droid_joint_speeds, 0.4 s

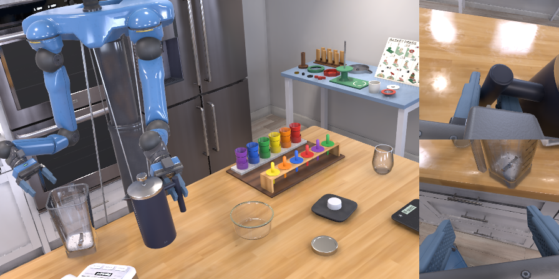R joints 32 -4 116 56 -103 107, 449 -230 163, 42 69 -59, 86 -51 2, 94. L joints 5 32 84 -25 -59 27, 779 358 288, 77 43 -48, 50 -87 2, 25. Torso joints 826. Base. Camera 1955 546 1049, -89 -6 -44, -1 99 -11

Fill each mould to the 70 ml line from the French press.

[0.00, 0.00, 0.00, 0.00, 0.00, 0.00, 0.00, -0.26, 0.00, 0.41, 0.19, -0.35, -0.28, 1.00, 0.000, 0.000, 0.000, 0.000]
